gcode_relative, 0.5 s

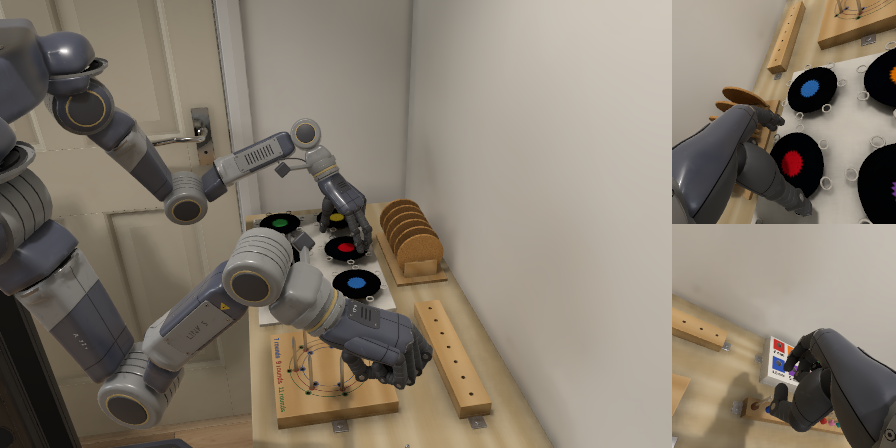R 539 -338 177, 20 -5 -98, 95 -22 21, 8, tips 18 30 106, 18 63 108, 6 44 74, -10 40 66, -21 39 60. L 559 202 60, 0 0 -100, -63 78 0, 96, tips 15 12 123, 23 -106 124, 6 -106 125, -10 -40 66, -21 -39 60. Base. Camera 402 -830 704, 12 86 -50, 99 -15 -3

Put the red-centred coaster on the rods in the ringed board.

T1 G91 G1 X0.0 Y0.0 Z0.0 A0.0 B0.0 C0.0 S24.1
T1 M100 (thumb) 0.5 -13.5 12.6
T1 M100 (index) -0.8 17.4 13.9
T1 M100 (middle) -0.2 6.2 21.3
T2 G91 G1 X1.0 Y0.9 Z0.3
